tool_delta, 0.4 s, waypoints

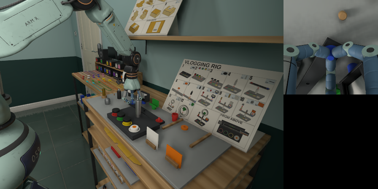R -51 353 790, 0 100 0, 82 0 57, 6, tips 0 -10 132, 9 6 132, -11 6 132. Base. Camera 1195, 0 35 94, 100 -1 0

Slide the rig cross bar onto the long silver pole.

R480505424500500502511t500521480i473485468m527484468
